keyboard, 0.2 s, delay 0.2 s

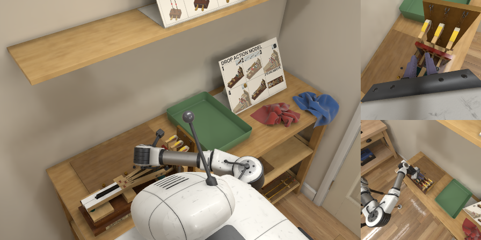R -73 1060 942, 20 69 69, 96 1 -28, 22. Base. Camera 2093, 1 68 73, 100 -1 0

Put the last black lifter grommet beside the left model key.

> a24 r2 w7 i1 e6 l1
